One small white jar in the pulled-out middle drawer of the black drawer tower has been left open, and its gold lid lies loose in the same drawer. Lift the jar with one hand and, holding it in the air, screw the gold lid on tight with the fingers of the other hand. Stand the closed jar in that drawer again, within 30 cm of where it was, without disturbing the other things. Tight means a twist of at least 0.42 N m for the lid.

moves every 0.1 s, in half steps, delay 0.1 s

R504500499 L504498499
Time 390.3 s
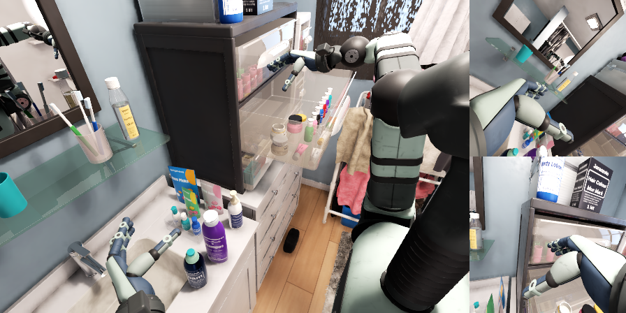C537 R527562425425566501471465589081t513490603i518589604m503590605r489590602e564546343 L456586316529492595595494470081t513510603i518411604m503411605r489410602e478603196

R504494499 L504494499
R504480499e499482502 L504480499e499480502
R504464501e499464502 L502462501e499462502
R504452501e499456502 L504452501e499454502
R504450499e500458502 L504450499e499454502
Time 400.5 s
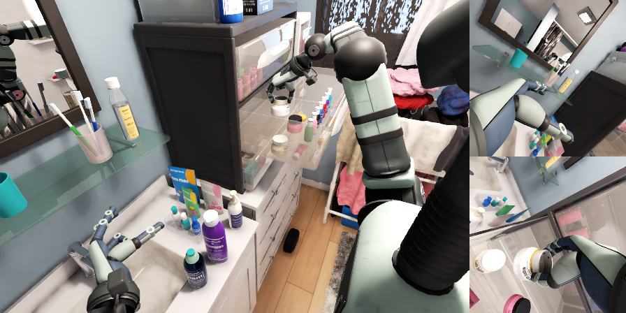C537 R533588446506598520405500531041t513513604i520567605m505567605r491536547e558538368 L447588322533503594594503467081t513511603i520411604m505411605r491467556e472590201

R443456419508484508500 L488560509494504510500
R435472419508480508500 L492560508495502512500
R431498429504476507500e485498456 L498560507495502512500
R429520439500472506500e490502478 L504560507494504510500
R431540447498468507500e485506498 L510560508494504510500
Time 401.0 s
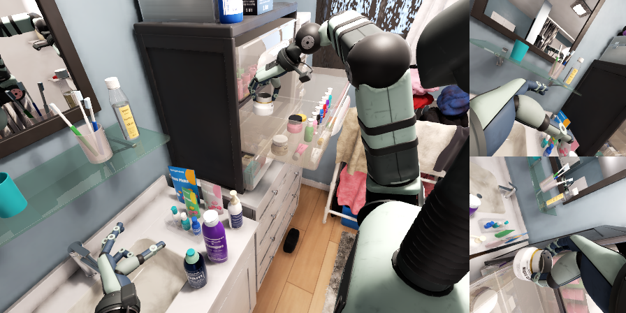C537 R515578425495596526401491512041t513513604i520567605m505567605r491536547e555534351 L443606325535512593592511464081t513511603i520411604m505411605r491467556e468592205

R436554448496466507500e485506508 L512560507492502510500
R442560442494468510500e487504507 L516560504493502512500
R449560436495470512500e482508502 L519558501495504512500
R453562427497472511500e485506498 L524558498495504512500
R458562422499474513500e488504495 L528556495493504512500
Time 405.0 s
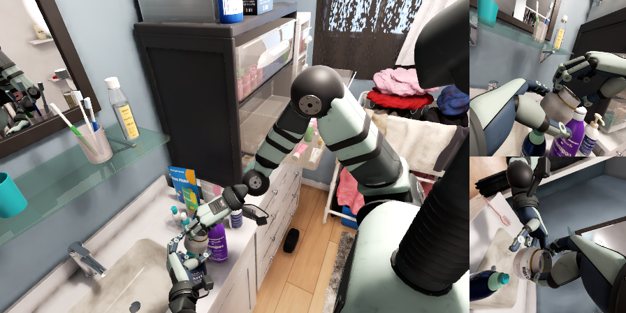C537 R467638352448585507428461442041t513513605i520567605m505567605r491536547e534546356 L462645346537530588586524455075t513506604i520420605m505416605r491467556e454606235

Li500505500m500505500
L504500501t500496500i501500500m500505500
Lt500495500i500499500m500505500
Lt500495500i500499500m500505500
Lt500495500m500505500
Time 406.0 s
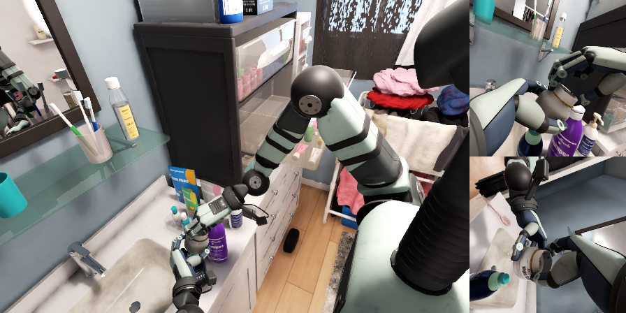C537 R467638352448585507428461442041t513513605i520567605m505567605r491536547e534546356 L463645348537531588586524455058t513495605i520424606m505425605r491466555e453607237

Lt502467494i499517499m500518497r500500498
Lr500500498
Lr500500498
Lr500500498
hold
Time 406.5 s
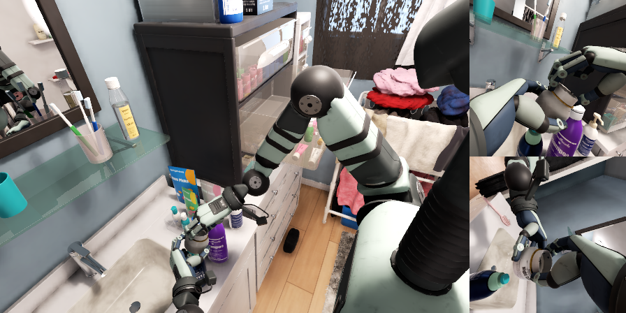C537 R467638352448585507428461442041t513513605i520567605m505567605r491536547e534546356 L463645348537531588586523455056t513494605i520425605m505426605r491466551e453607237

Lr500499498
hold
hold
Lr500499498
hold
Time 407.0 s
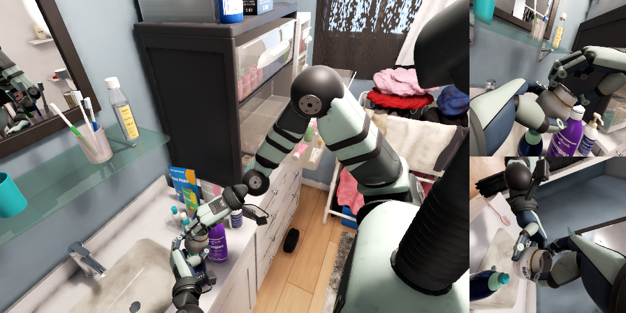C537 R467638352448585507428461442041t513513605i520567605m505567605r491536547e534546356 L463645348537531588586523455056t513494605i520425605m506426605r491466549e453607237

hold
hold
hold
hold
Rt501518496i499492499m500492498
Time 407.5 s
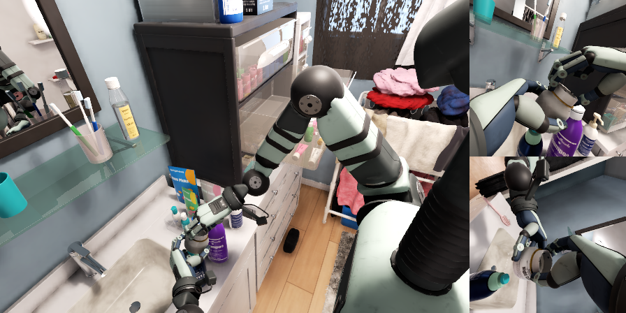C537 R467638352448585507428461442041t513513605i520567605m505567605r491536547e534546356 L463645348537531588586523455056t513494605i520425605m506426605r491465547e453607237

Rt500508499i500497500m500496499
Rt500499500i500501500m500501500
hold
Ri500501500m500501500 Lt502466493i499518499r500499499
R504498501t500499500i500501500m500501500
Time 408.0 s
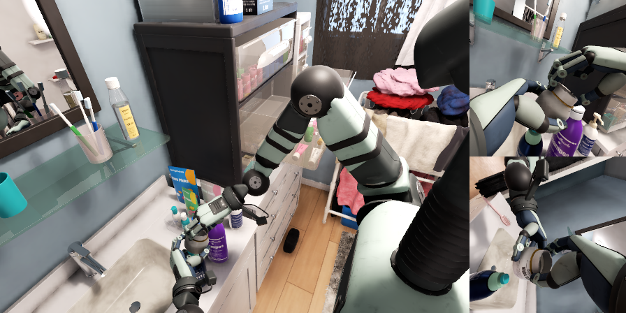C537 R467638352448585507428461442045t513511605i520569606m505568605r491536547e534546356 L463645348537531588586523455056t513494605i520425605m505426605r491465547e453607237

R510486506498500499500t500498500i500502500m500502500
R518470514495500495500t500493500i500506500m500505500r500499502
R532450529492498492500t500491500i500508500m500508500r500499504
R544434545486496487500t500489500i500510500m500511500r500498505
R550428560481496480500t500489500i500510500m500511500r500499505 L504496501
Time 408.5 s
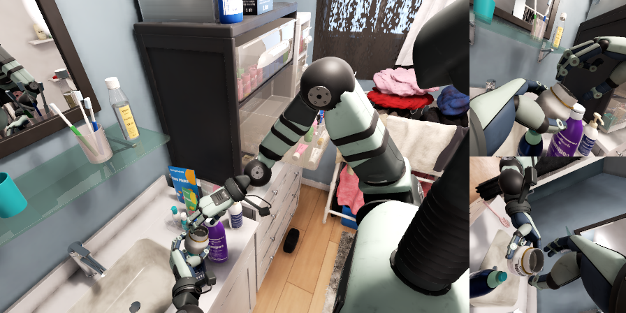C537 R470631355451587503427462443056t513506605i520574606m505573605r491535548e541542357 L463646348537531588586523455056t512494605i520425605m506426605r491464546e453607237

R552430567478494477500t500490499i500510499m500511500r500499505
R553434573475492473500i500506499m500506499
R552440578472492472500i500502500m500503500
R553444580472494470500
R555448579474496469500
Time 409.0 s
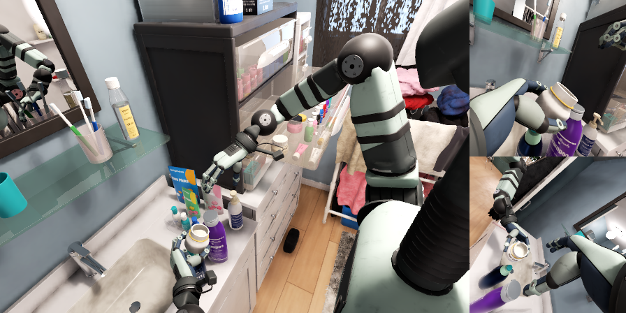C537 R485613373472594481422466447081t513493604i520587605m505586605r491533555e559537369 L463645348537531588586524455056t512494605i520425605m506426605r491464546e453607237

R557450579478498470500
R559454580482502469500
R559458580490506469500
R559460578497510470500
R559462578502514468500
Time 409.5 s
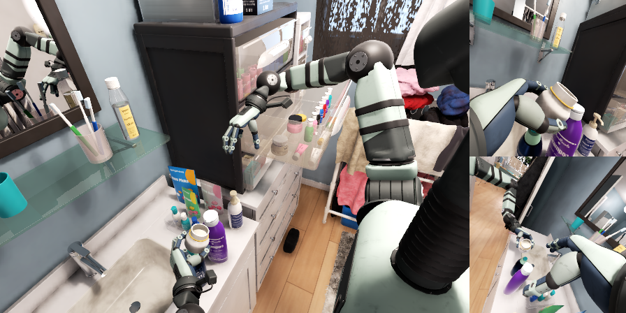C537 R501600396498593463414480454081t513492604i520586605m505587606r491533555e572546388 L463645349537531588586524455056t512494605i520425605m506426605r491464546e453607237

R559464580509518469500
R559468578516522471500
R559472578522524472500
R560474576528526472500
R560476576533528475500
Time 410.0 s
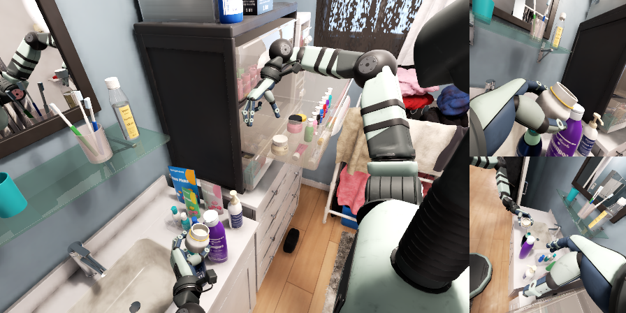C537 R517590419518594470405509471081t513492604i520586605m505587606r491533555e581552396 L463645349537531588586524455056t512494605i520425605m506426605r491464546e453607237

R559480578536530479500
R559482580537530483500e476488487
R559484580536532487500
R560486582535534491500
R562488582532536496500
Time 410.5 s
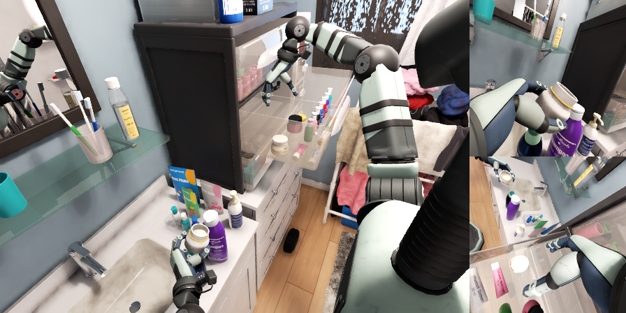C537 R534585443530595493405530506081t513492604i520586605m505587606r491533555e577548391 L463645349537531588586524455056t512494605i520425605m506426605r491464546e453607237

R562490582531538501500
R562492582530538503500
R562494583529538507500
R563498585528540512500
R563498585524542515500
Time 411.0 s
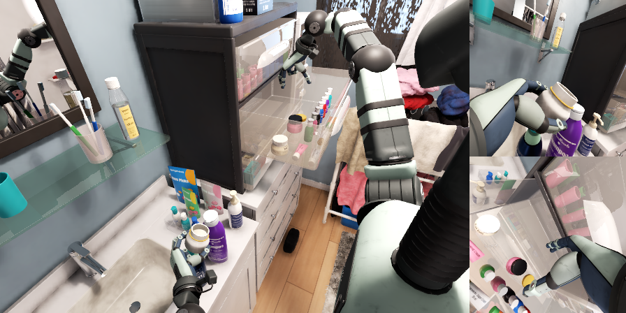C537 R551583467530595509415522547081t513492604i520586605m505587606r491533555e575548391 L463645349537531588586524455056t512494605i520425605m506426605r491464546e453607237

R560502584521542517500
R558506582520544522500
R554512577518546522500
R548516568514546521500
R539522558510548522500
